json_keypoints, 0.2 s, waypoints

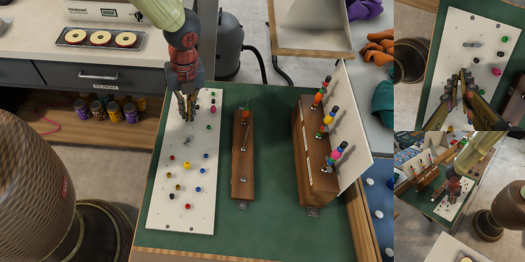R 563 140 33, 0 0 -100, 100 6 0, 6. Camera 514 -365 665, 9 57 -82, 99 -16 -1
{"arm": {"points": [563.1, 139.5, 153.3, 550.3, 138.8, 33.3, 575.8, 140.3, 33.3]}}

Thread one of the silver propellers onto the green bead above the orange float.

{"arm": {"points": [569.9, 138.0, 186.6, 559.7, 137.3, 66.6, 579.8, 138.6, 66.6]}}
